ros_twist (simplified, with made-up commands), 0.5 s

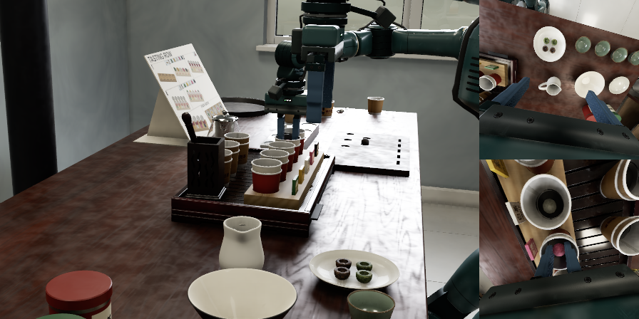R 518 -124 111, 0 0 -100, 100 1 0, 21. L 381 387 301, 0 0 -100, 0 100 0, 110. Base. Camera 264 1299 476, 24 -93 -27, -97 -26 2

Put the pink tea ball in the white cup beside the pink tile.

right_twist: {linear: {x: 0.000, y: 0.000, z: -0.001}, angular: {x: 0.00, y: 0.00, z: 0.00}}
right_gripper: {position: 0.036}
left_twist: {linear: {x: 0.000, y: 0.000, z: 0.000}, angular: {x: 0.00, y: 0.00, z: 0.00}}
left_gripper: {position: 0.110}
cmd_vel: {linear: {x: 0.000, y: 0.000}, angular: {z: 0.000}}
